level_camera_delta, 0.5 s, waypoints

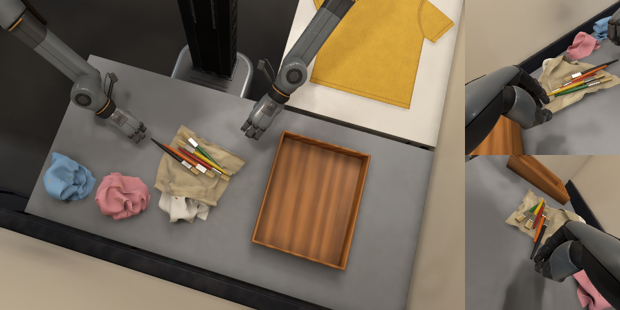R -311 1108 313, 8 100 -5, 79 -10 -61, 0, tips 16 40 123, 24 51 124, 6 50 124, -13 52 121. L 49 1037 307, -30 94 -13, 44 26 86, 10, tips 17 -34 124, 25 -60 124, 6 -60 125, -14 -61 121. Base. Camera 1165, 0 98 20, 100 0 0

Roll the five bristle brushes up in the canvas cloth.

R509530499512500517500t501503499i500498499m500500500r500500500 L500500500500500500501i500500500m500500500r500500500 B500500500
